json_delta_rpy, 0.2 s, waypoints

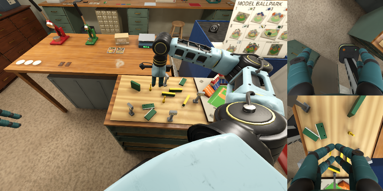R 423 -316 153, 0 0 -100, 81 -59 0, 0, tips 18 -8 132, 19 7 131, -19 7 131, -19 -8 131. L 467 307 247, 0 0 -100, 0 -100 0, 112, tips 19 66 131, 19 -66 131, -19 -66 131, -19 66 131. Base. Head -32 53. Camera 117 -39 580, 51 -32 -80, -53 -85 0

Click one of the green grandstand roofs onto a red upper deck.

{"right": {"position": {"x": -1.2, "y": 2.1, "z": -0.7}, "rotation": {"roll": -0.9, "pitch": 0.5, "yaw": -1.4}, "thumb": {"thumb_x": 0.0, "thumb_y": -0.6, "thumb_z": -1.0}, "index": {"index_x": 0.0, "index_y": -1.4, "index_z": -1.0}, "middle": {"middle_x": 0.0, "middle_y": -1.4, "middle_z": -0.9}, "ring": {"ring_x": 0.0, "ring_y": 1.4, "ring_z": -0.9}}, "left": {"position": {"x": -0.6, "y": -0.3, "z": 0.4}}, "base": {"forward": -0.2, "left": -0.2, "turn_left": 0.0}, "head": {"pan": 0.1, "tilt": 0.0}}
